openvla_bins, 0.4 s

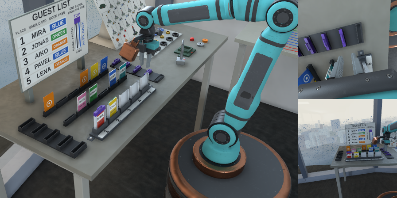R -18 -163 1640, -6 83 56, 87 32 -38, 24. Camera 1666, 6 -82 -57

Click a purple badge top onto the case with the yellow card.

134 130 152 128 128 128 55
